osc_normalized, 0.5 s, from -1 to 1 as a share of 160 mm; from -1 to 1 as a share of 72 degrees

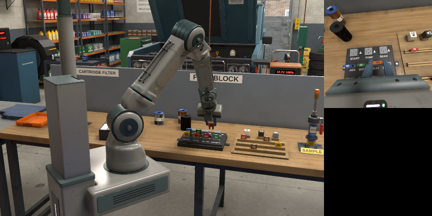R 613 161 100, 47 37 -80, 63 -78 1, 28. Base. Camera -470 -1030 615, 54 80 -27, 83 -56 0

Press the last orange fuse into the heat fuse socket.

[-0.034, 0.061, -0.126, 0.000, 0.000, 0.000, 1.00, 0.000, 0.000, 0.000]
